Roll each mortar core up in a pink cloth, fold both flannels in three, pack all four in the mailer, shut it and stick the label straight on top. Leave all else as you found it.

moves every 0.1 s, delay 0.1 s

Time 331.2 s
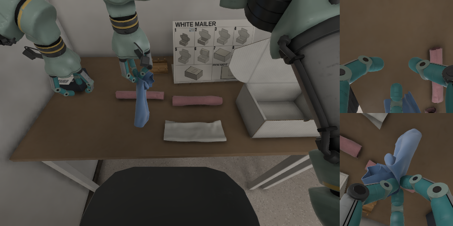C550 R476571348500599514400501499005t500495645i511508647m490508647e542510315 L423583347490598517467480592040t500528647i525486646m475486647e378536291 E500550

hold
hold
hold
hold
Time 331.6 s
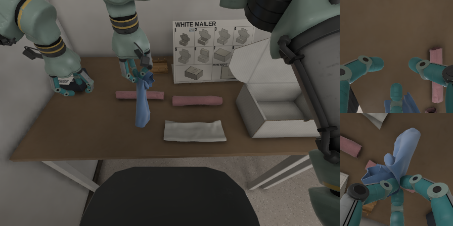C550 R476571348500599514400501499005t500495645i511508647m490508647e542510315 L423583347490598517467480592040t500528647i525486646m475486647e378536291 E500550

hold
hold
hold
hold
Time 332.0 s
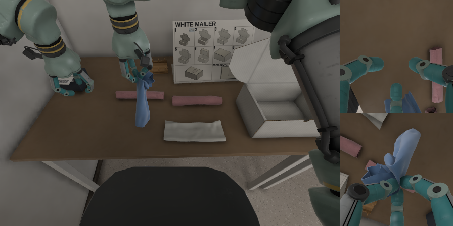C550 R476571348500599514400501499005t500495645i511508647m490508647e542510315 L423583347490598517467480592040t500528647i525486646m475486647e378536291 E500550

hold
hold
hold
hold
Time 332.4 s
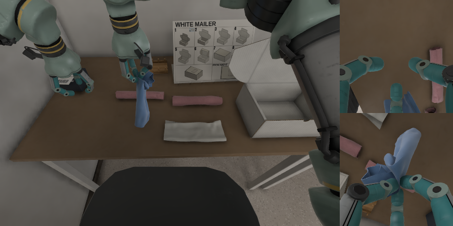C550 R476571348500599514400501499005t500495645i511508647m490508647e542510315 L423583347490598517467480592040t500528647i525486646m475486647e378536291 E500550

hold
hold
hold
hold
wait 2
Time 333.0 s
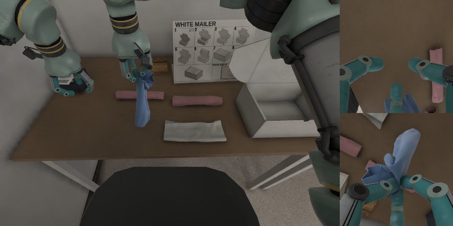C550 R476571348500599514400501499005t500495645i511508647m490508647e542510315 L423583347490598517467480592040t500528647i525486646m475486647e378536291 E500550

hold
hold
hold
hold
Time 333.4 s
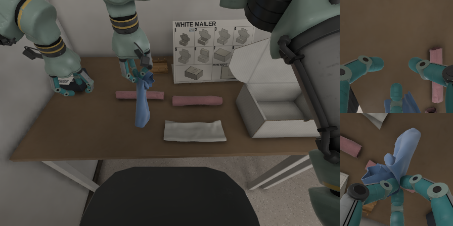C550 R476571348500599514400501499005t500495645i511508647m490508647e542510315 L423583347490598517467480592040t500528647i525486646m475486647e378536291 E500550

hold
R502498499
R508494499501500500500
R515490500
R526484500 L501498499
R533481501501500501500
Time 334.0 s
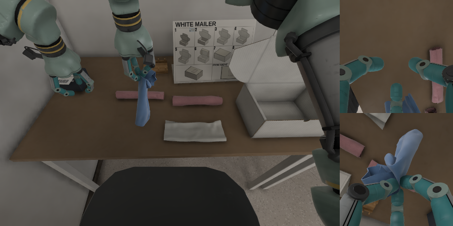C550 R479569348501599514400501499005t500495645i511508647m490508647e544509315 L423583347490598517467480592040t500528647i525486646m475486647e378536291 E500550

R538479501502500501500
R540478501
R540479501
R540480501501500499500
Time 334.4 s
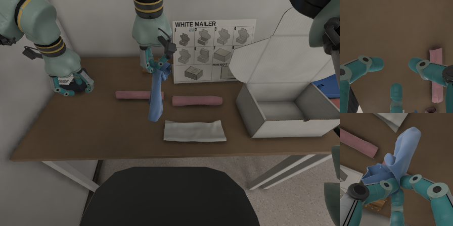C550 R492562349499599516400500499005t500495645i511508647m490508647e556505314 L423583347490598517467480592040t500528647i525486646m475486647e378536291 E500550

R541481502
R542483502
R543485502500500500500
R542487502
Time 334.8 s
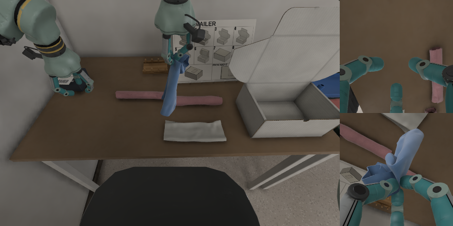C550 R506556350500599517400500499005t500495645i511508647m490508647e568502311 L423583348490598517467480592040t500528647i525486646m475486647e378536291 E500550

R542488502
R541490502
R541490502
R541490503
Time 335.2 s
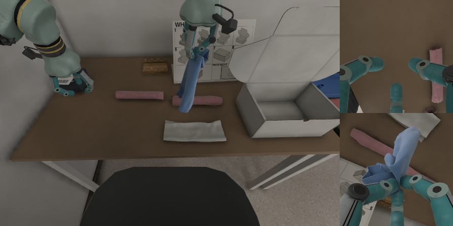C550 R520552352500599517400500499005t500495645i511508647m490508647e580501308 L423583348490598517467480592040t500528647i525486646m475486647e378536291 E500550

R541490503
R541491503499499499500
R541492502
R541492502
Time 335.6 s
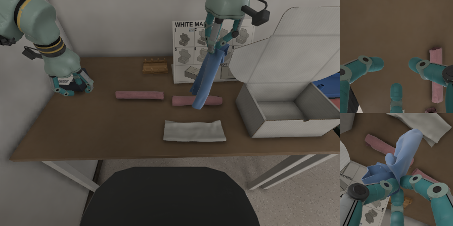C550 R534549353500599517400500498005t500495645i511508647m490508647e591502304 L423583348490598517467480592040t500528647i525486646m475486647e377536291 E500550

R541492503499500500500
R541493503
R542494503499500500500
R542494503
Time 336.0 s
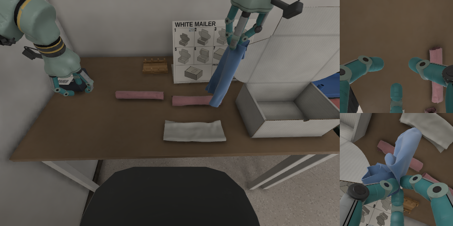C550 R548547355500599515400500498005t500495645i511508647m490508647e599504300 L423583348490598517467480592040t500528647i525486646m475486647e377536291 E500550

R542495503499499499500
R541496502
R537497502499499500500
R533498501499500500500
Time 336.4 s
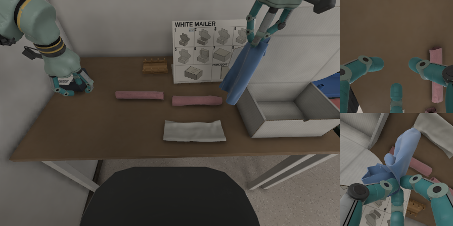C550 R563546356500599514400501497005t500495645i511508647m490508647e607506297 L423583348490598517467480592040t500528647i525486646m475486647e377536291 E500550

R530499501499500500500
R528500501499500500500
R527500502499500500500
R527501502498500499500
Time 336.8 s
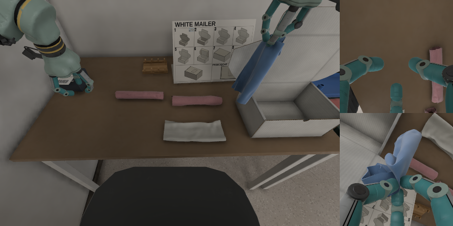C550 R573546357500599513400500497005t500495645i511508647m490508647e611509294 L423583348490598517467480592040t500528647i525486646m475486647e377536291 E500550

R527501501498499499500
R527502501
R527502501498499500500
R527503501
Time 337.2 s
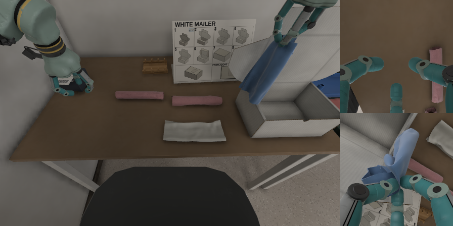C550 R583547358500599511400501496005t500495645i511508647m490508647e614511293 L423583348490598517467480592040t500528647i525486646m475486647e377536291 E500550

R527504501498500500500
R526506501498500500500 L500499499500499500500
R521509501497500500500
R516514500
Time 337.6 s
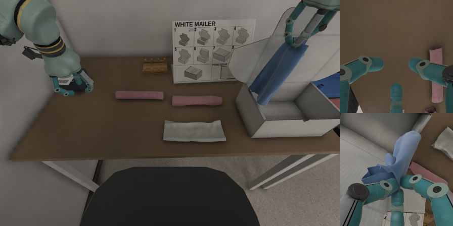C550 R592549359500600508400500496005t500495645i511508647m490508647e617513292 L423583348490598517467480592040t500528647i525486646m475486647e377536291 E500550

R510517500498500499500
R507519499
R505520499499500500500
R504520499499500500500
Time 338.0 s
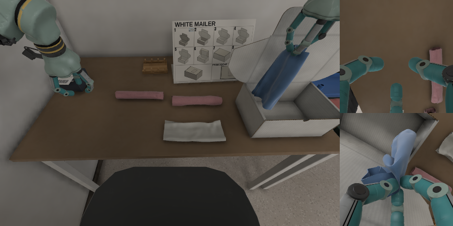C550 R596555359501600505400501496005t500495645i511508647m490508647e618517293 L423583348490598517466480592040t500528647i525486646m475486647e377536291 E500550

R502520499499500500500
R501519499499500500500
R501517499
R500513499
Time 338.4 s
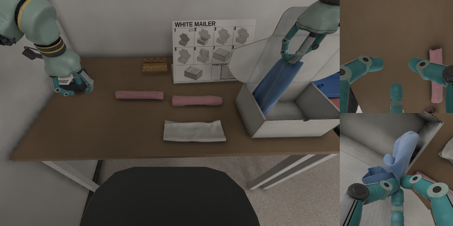C550 R597563360500600504400501496005t500495645i511508647m490508647e620521293 L423583348490598517466480592040t500528647i525486646m475486647e377536291 E500550

hold
hold
hold
hold
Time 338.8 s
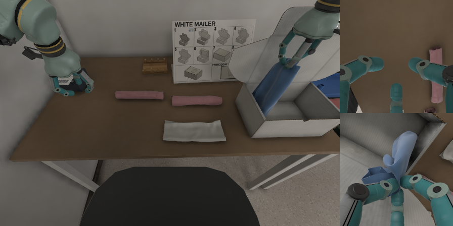C550 R597566360500600504400500495005t500495645i511508647m490508647e621524293 L423583348490598517466480592040t500528647i525486646m475486647e377536291 E500550

hold
hold
R499499498
hold
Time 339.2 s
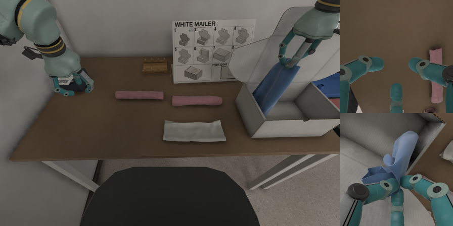C550 R597566360500600504400500495005t500495645i511508647m490508647e621524293 L423583348490598517466480592040t500528647i525486646m475486647e377536291 E500550

hold
hold
E497500
E479499
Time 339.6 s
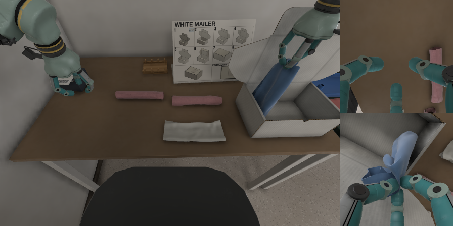C550 R597566360500600504400500495005t500495645i511508647m490508647e621524293 L423583348490598517466480592040t500528647i525486646m475486647e377536291 E500550

E449498
E415496
E390495
E380494
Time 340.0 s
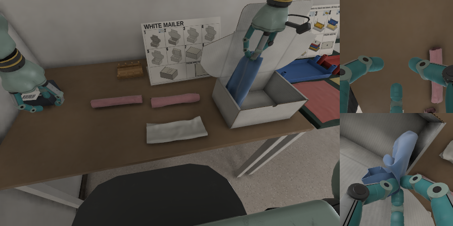C550 R573567373500600504402500479005t500495645i511508647m490508647e608524311 L403584333487598515452480585040t500528647i525486646m475486647e368537269 E487549

E389494
E414496
hold
hold
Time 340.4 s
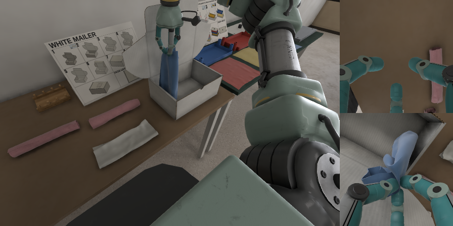C548 R501566390498600503422500437005t500495645i511508647m490508647e561524351 L368583277482598507418480554040t500528647i525486646m475486647e365536205 E461548

hold
hold
hold
hold
hold
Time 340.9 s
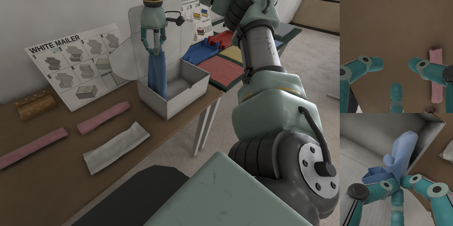C548 R489563392498600503428500430005t500495645i511508647m490508647e552521359 L367581267481598506414480546040t500528647i525486646m475486647e371534195 E458548

hold
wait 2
R499502498499500500500
R498506497
R498512496499500499500
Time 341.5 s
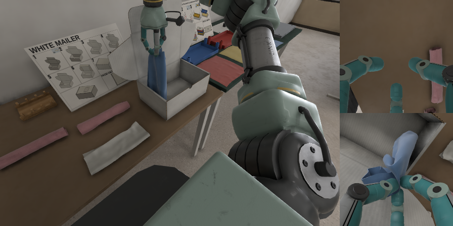C548 R489564392498600503428500430005t500495645i511508647m490508647e552521359 L367581267481598506414480546040t500528647i525486646m475486647e371534195 E458548

R498517496
R498520496499500498500
R498520497
R499520497499500499500
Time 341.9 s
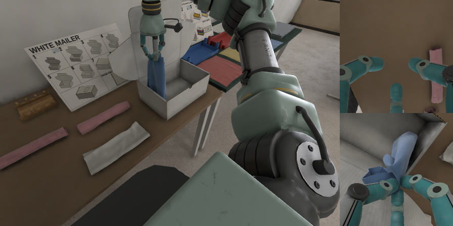C548 R488569391499600502428500430005t500495645i511508647m490508647e551524359 L367581267481598506414480546040t500528647i525486646m475486647e371534195 E458548

R500520497
R501518498499500500500
R502516499
R503514501
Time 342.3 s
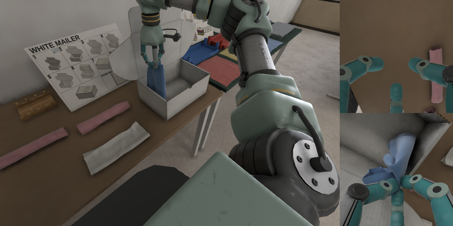C548 R488577390500600501428500430005t500495645i511508647m490508647e551528360 L367581267481598506414480546040t500528647i525486646m475486647e371534194 E458548

R504512502
R505510504
R506510504
R508510505
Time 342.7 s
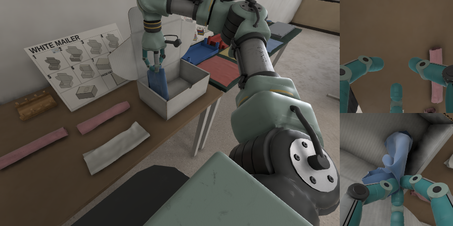C548 R489582391500600500429500430005t500495645i511508647m490508647e552531361 L367581267481598506414480546040t500528647i525486646m475486647e371534194 E458548

R509510506
R509510506
R510509507
R510508507
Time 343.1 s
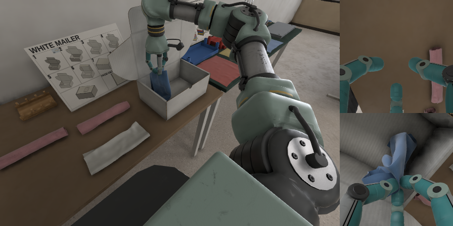C548 R491586394500600500429500430005t500495645i511508647m490508647e554534361 L367581267481598506414480546040t500528647i525486646m475486647e371534194 E458548

R510508508
R510509508
R511509508
R511509507
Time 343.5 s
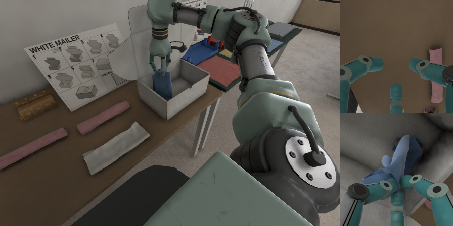C548 R495590397500600500429500430005t500495645i511508647m490508647e556536361 L367581267481598506414480546040t500528647i525486646m475486647e371534194 E458548

R510509507
R510510508
R510511508
R510511507
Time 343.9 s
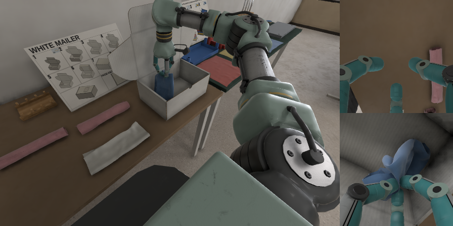C548 R498593400500600500429500430005t500495645i511508647m490508647e557539361 L367581267481598506414480546040t500528647i525486646m475486647e371534194 E458548

R509511507
R510511507
R510511507
R509511507
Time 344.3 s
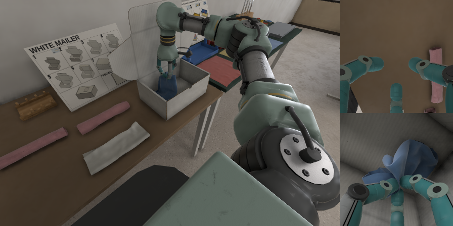C548 R501598403500600500428500430005t500495645i511508647m490508647e559542361 L367581267481598506414480546040t500528647i525486646m475486647e371534194 E458548

R509512507
R509512507
R510511507
R510511507e499504500
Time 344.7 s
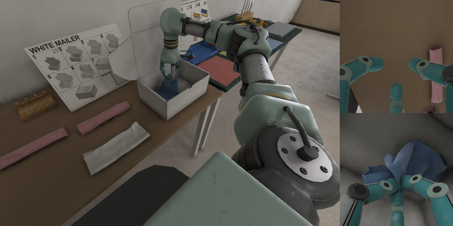C548 R504603406500600500429500430005t500495645i511508647m490508647e560544361 L367581267481598506414480546040t500528647i525486646m475486647e371534194 E458548

R509511507
R509511507
R508509506
R506506504
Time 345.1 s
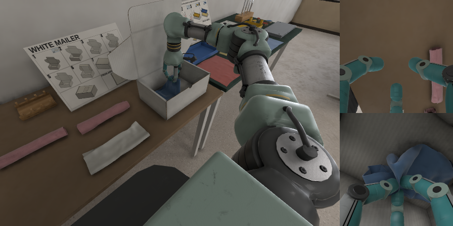C548 R508607409500600500428500430005t500495645i511508647m490508647e560545361 L367580267481598506414480546040t500528647i525486646m475486647e371533194 E458548

hold
hold
hold
R501500499
R503502501
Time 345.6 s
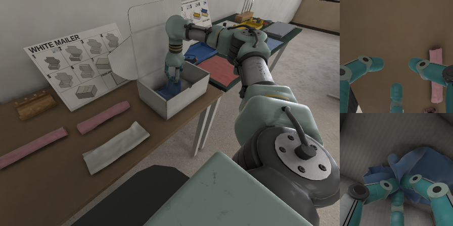C548 R509609410500600500428500430005t500495645i511508647m490508647e560546361 L367580267481598506414480546040t500528647i525486646m475486647e371533194 E458548

R506506502
R507508503
R508510503
R508510504
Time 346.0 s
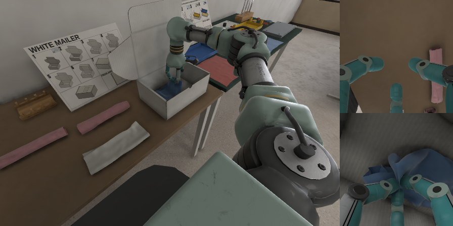C548 R511611411500600500428500430005t500495645i511508647m490508647e561547361 L367580267481598506414480546040t500528647i525486646m475486647e371533194 E458548

R508510504
R508510503
R507511502
R507511502
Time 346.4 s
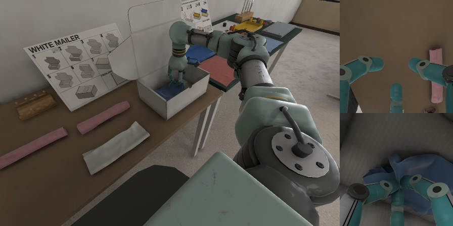C548 R513615413500600500429500430005t500495645i511508647m490508647e561550361 L367580267481598506414480546040t500528647i525486646m475486647e371533194 E458548

R505509502
R504508501
R503507500
R504507500
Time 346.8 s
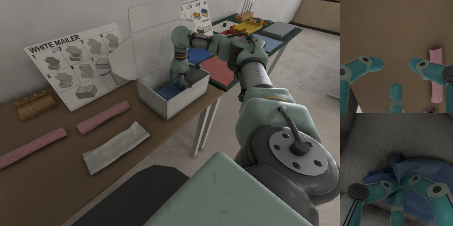C548 R515619414500600500428500430005t500495645i511508647m490508647e562552361 L367580267481598506414480546040t500528647i525486646m475486647e371533194 E458548

R504507500
R504508500
R503508499
R503507499
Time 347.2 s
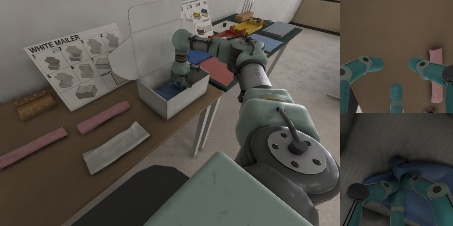C548 R516622415500600500428500430005t500495645i511508647m490508647e562553361 L367580267481598506414480546040t500528647i525486646m475486647e371533194 E458548

R502506499
R502504499
R501503498
hold
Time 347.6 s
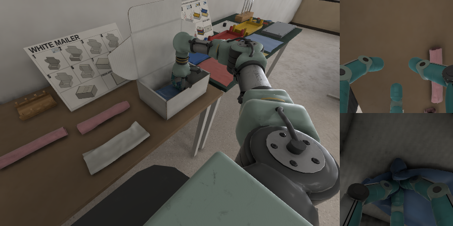C548 R517625415500600500428500430005t500496645i511508647m490508647e562554361 L367580267481598506414480546040t500528647i525486646m475486647e371533195 E458548

hold
hold
Rt500490501
Rt500493499
Rt500492499
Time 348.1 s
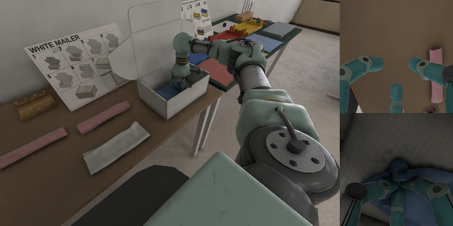C548 R517625415500600500428500430007t500491645i511507647m490507647e562555361 L367580267481598506414480546040t500528647i525486646m475486647e371533195 E458548

R501500499t500490501
Rt500487502
Rt500486502
Rt500486502
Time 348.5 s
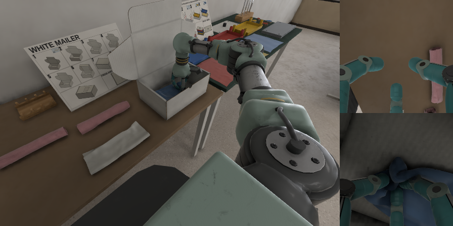C548 R517625415500600500428500430015t500478646i510507647m490507647e562555361 L367580267481598506414480546040t500528647i525486646m475486647e371533195 E458548

Rt500486501
Rt500487500
hold
hold
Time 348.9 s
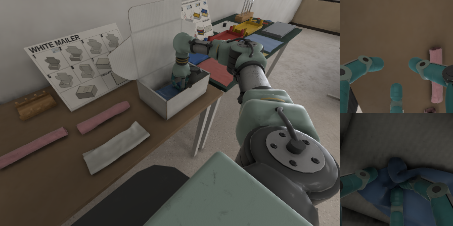C548 R517625415500600500428500430027t500461647i510507647m490507647e562555361 L367580267481598506414480546040t500528647i525486646m475486647e371533195 E458548

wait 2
R501497499
R501493499
R500487498
R500483498
